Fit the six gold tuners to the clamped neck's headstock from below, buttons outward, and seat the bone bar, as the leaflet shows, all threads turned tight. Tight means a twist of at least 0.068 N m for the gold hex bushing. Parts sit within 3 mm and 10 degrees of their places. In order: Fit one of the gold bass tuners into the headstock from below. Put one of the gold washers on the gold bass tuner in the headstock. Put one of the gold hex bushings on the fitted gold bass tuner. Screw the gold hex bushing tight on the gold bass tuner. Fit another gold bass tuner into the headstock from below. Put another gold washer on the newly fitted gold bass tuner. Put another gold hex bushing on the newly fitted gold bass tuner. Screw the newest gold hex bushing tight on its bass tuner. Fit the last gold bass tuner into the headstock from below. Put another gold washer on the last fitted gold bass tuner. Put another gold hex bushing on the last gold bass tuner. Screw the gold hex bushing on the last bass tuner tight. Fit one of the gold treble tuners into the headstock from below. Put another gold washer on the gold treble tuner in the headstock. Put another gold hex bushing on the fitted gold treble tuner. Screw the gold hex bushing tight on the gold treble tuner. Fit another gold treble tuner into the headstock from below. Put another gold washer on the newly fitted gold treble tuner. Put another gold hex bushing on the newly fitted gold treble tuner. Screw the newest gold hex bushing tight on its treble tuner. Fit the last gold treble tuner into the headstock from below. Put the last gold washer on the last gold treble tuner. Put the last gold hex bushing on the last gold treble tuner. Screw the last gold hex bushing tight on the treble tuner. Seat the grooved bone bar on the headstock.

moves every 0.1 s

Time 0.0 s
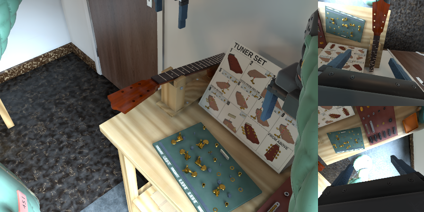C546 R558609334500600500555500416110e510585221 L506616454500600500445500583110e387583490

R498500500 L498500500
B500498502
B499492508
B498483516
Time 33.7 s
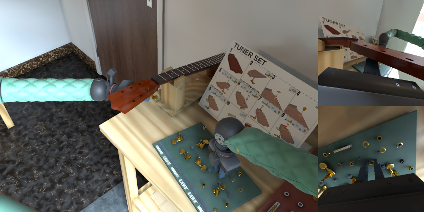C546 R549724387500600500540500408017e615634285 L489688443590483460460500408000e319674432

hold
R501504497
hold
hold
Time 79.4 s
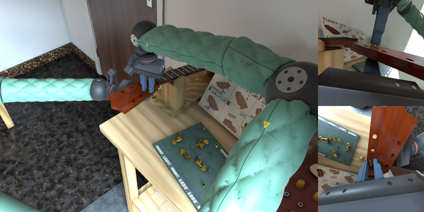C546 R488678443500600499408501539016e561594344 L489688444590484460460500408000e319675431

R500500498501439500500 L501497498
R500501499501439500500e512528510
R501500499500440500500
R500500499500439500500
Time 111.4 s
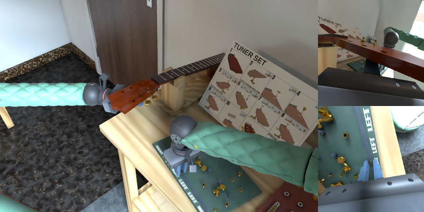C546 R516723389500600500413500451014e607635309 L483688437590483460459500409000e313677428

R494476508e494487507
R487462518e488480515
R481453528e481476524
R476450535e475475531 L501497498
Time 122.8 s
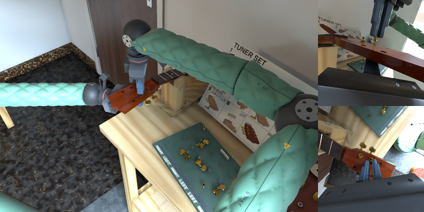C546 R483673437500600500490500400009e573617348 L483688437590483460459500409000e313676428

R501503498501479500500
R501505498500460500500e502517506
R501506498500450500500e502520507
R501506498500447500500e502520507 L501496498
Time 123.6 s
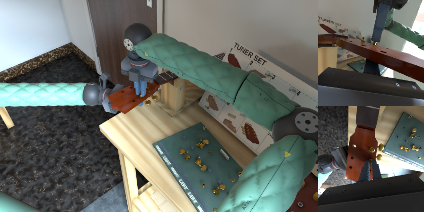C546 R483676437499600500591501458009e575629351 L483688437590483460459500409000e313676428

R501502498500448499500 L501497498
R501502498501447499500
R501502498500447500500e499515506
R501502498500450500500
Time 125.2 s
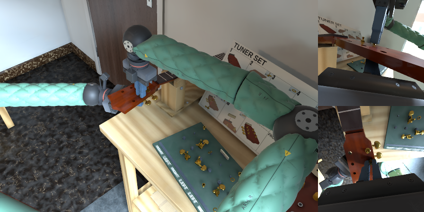C546 R482678437499600500565501424009e575627351 L483688437590483460459500409000e313677428

R501502498500560499500e494485499
R501502498500560499500
R501502498500561500500e493483499 L500496499
R501502498500560500500
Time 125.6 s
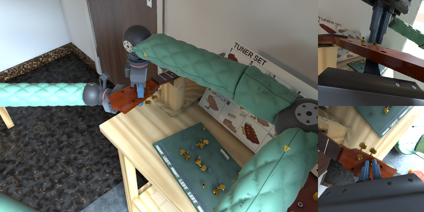C546 R482678437499600500496500400009e574620349 L483688437590483460459500409000e313677428

R501502498500560499500
R501502498500561499500e491482499
R501502498500561500500 L501497498
R501502498500560500500e489481499
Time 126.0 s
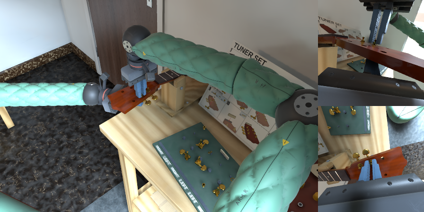C546 R483678437500600501416500445009e571612347 L483688437590483460459500409000e313676428

R502502498499561500500
R501502498499560499500
R501502498500561499500e486479499
R501502498500560499500
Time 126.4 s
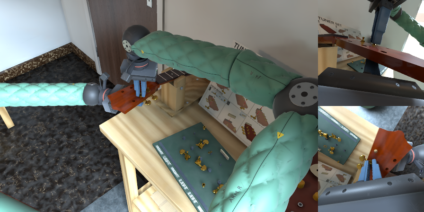C546 R483678437500600500404500526009e567603345 L483688437590483460459500409000e313677428

R501502498500560500500e484478498
R501502498500561500500
R501502498500563499500
R501502498499563499500e478475498
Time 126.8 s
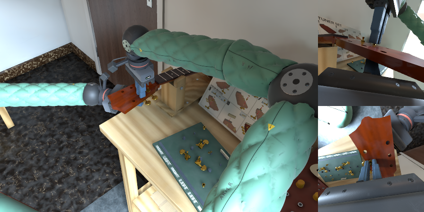C546 R483678437500600500457500590009e561593342 L483688437590483460459500409000e313677428

R501502498499564500500
R501502498500563500500
R501502498500560499500
R501502498500539499500
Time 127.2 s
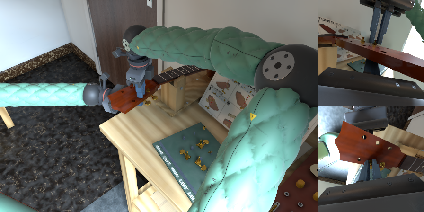C546 R483678437500600500539500592009e552581339 L483688437590483460459500409000e313677428

hold
R501502498500503500500 L501496498
hold
hold
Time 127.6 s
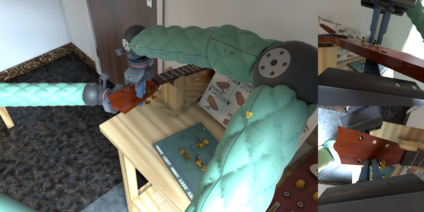C546 R483678437500600500545500589009e550579339 L483688437590483460459500409000e313677428

R501502498500476500510e508514508
R501502498500451500507 L501497498
R501501498500439500500
R501500498500440500500
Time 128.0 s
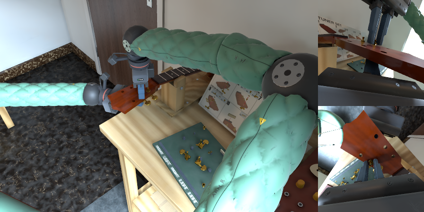C546 R483678437500600500481501598016e557586341 L483688437590483460459500409000e313677428

R500500498500439500500
R500500499500439500500e516530511
R500500499500439500500
R500500499500440501500
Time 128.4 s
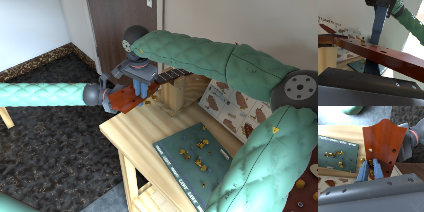C546 R483678437501600500418501557016e564598344 L483688437590483460459500409000e313677428

R500500498500440501500e512528509
R500500498501439501500
R500500498501439500500
R501501499500442500500e507525509
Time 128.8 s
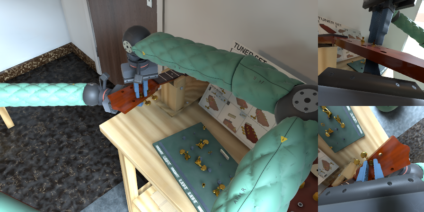C546 R483678437500600500403500475016e570608346 L483688437590483460459500409000e313677428

R500500499500442500500
R500500498500442500500
R500500498500442500500e505523507
R501501498500442500500
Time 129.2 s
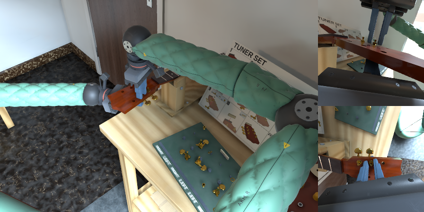C546 R483678437500600500462500407016e573617348 L483688437590483460459500409000e313677428

R500500499500442501500e503521507
R500501499500441501500 L500496499
R500500499500442500500
R500501498500441500500e501519507
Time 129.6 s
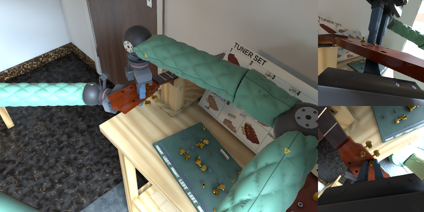C546 R483678437500600500543500410016e574624350 L483688437590483460459500409000e313677428

R500500498500441500500
R500499498500441500500 L501497498
R501500498500443500500e500517506
R501500498500443500500 L501497498
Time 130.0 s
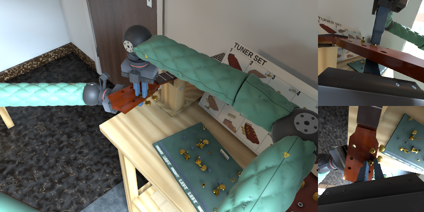C546 R483678437500600500596500471016e575631352 L483688437590483460459500409000e313677428

R500501498500451500500
R500501498500472500500
R500500499500490500500
hold
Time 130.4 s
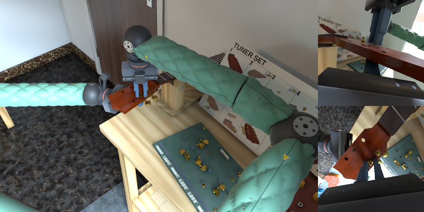C546 R483678437500600499600500507016e576634352 L483688437590483460459500409000e313677428

R500500498
R501500498501500500484
hold
hold
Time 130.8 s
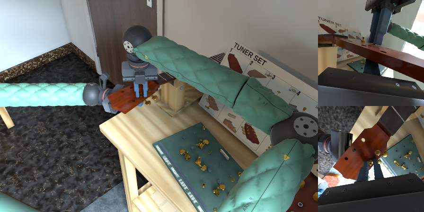C546 R483678437500600500600500507010e576634352 L483688437590483460459500409000e313677428

hold
hold
hold
R501500499500509500500e498497501
R501500499500529500500
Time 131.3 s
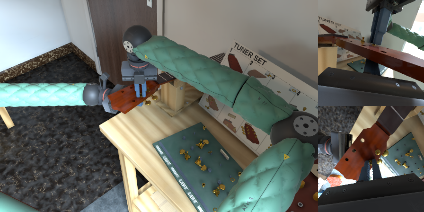C546 R483678437500600500600500497009e576633352 L483688437590483460459500409000e313677428

R501500499500547500500
R501500499500555500500e497489499
R501500498500557500500
R501500498500558500500
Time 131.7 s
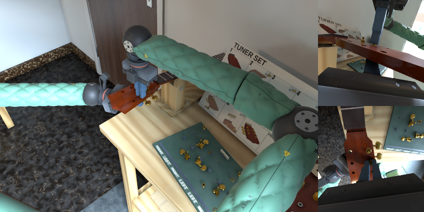C546 R482678437499600500570500429009e575628351 L483688437590483460459500409000e313677428

R502500498500557499500e496486498
R502500498500557499500
R502500498500556499500
R502500498500558500500e494485499 L501496498
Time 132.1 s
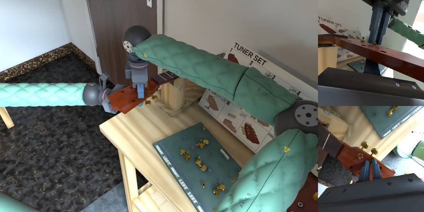C546 R482678437499600500498500400009e574622349 L483688437590483460459500409000e313677428

R502500498500557500500
R502500498500558499500
R502500498500557499500e490482499
R502500498499558499500
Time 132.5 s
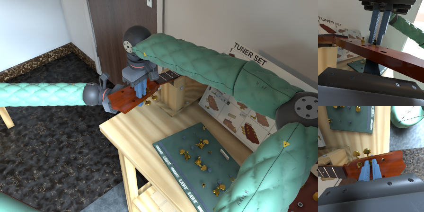C546 R482678437499600501432500426009e572614347 L483688437590483460459500409000e313677428

R502500498499556499500 L501497498
R501500498500557499500e489481499 Le504500502
R501500497500557499500
R501500497500558499500
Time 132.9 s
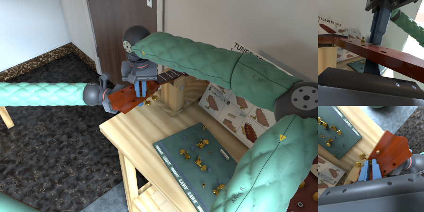C546 R483678437500600501400500508009e569606345 L483688437590483460459500409000e313676428

R501500497499557500500e486480499 L500497499
R501500497499556500500
R501500497499556499500
R501500497499558499500e481478499
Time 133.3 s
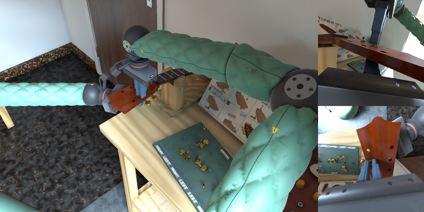C546 R483678437500600500436500577009e564597343 L483688437590483460459500409000e313676428

R501500498499558500500
R501500498500557500500
R501500498500557499500
R501500498499556499500e475476498
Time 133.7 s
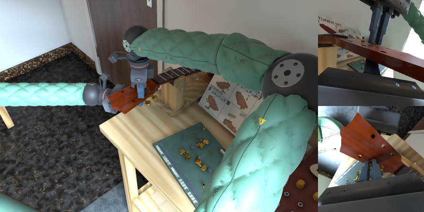C546 R483678437500600500512500599009e557586341 L483688437590483460459500409000e313676428

R501500498499548500500
R501500498500528499500
hold
hold
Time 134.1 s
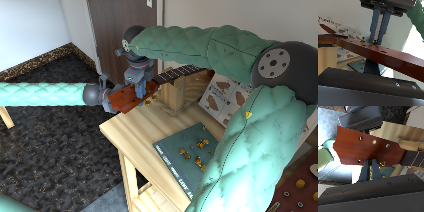C546 R483678437500600500545500589009e551580339 L483688437590483460459500409000e313676428

R501500498500475500510
R501500498500451500507 L501496498
R501500498500440500500
R500500498500438500500
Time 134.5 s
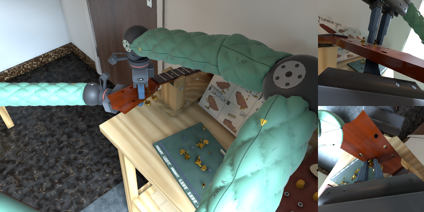C546 R483678437500600500481500598016e557587341 L483688437590483460459500409000e313676428

R499500498500439500500e518531512
R500500499500439501500
R500500499500440501500
R501501498500440500500e511528510
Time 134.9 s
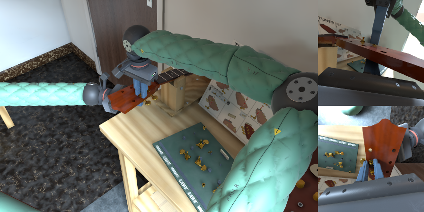C546 R483678437500600499412500548016e565599344 L483688437590483460459500409000e313676428

R500500498500440500500 L501497498
R499500498500440500500
R500501499501441501500e508526509
R501501498500442501500
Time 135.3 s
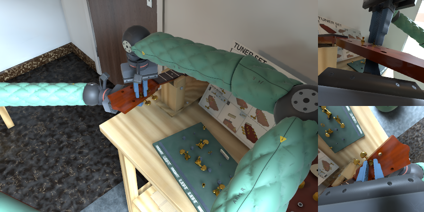C546 R483678437500600500406500465016e570609346 L483688437590483460459500409000e313676428

R501499498500441500500
R500500498500441500500
R500500499501441500500e504522508
R500501499500443500500
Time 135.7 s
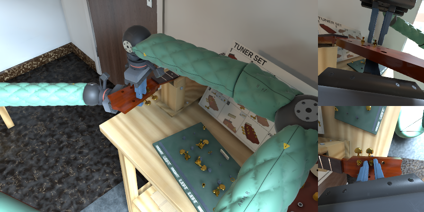C546 R483678437500600501463501407016e573617348 L483688437590483460459500409000e313676428

R500500498500442500500
R500501498500442501500e503519506
R501500498500442501500
R500499499500442500500
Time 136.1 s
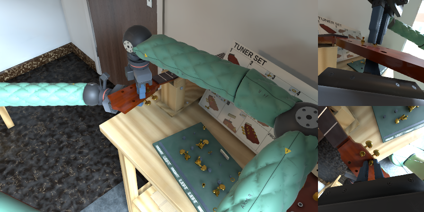C546 R483678437499600500543500410016e575624350 L483688437590483460459500409000e313676428

R500501499500442500500
R500501498500441500500e500519507
R501501498500441500500
R501499498501442500500e500514505
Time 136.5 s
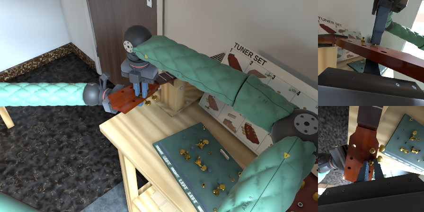C546 R483678437500600500596500471016e575631352 L483688437590483460459500409000e313676428

R500500498500452500500
R500500498500472500500
R500501499500491500500
hold
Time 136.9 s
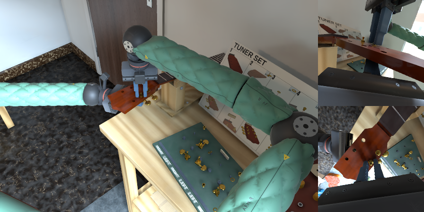C546 R483678437500600500600500507016e576634352 L483688437590483460459500409000e313676428

L500496498
R500500498500500500484
hold
hold
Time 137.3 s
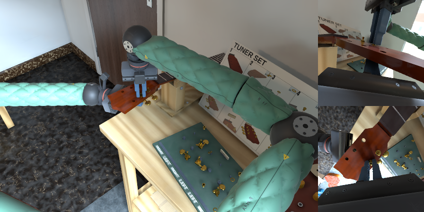C546 R483678437500600499600500507010e576634353 L483688437590483460459500409000e313676428

hold
R501499498501509500500 L501497498
R501499498501529500500
R501499498500547500500e497490499
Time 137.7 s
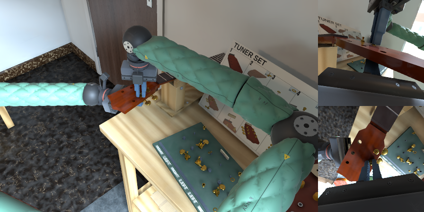C546 R483678437500600500599500490009e576633352 L483688437590483460459500409000e313676428

R501499498500556500500
R501499498500556500500
R501499498500556500500e495487500 L501497499
R501499498500557500500
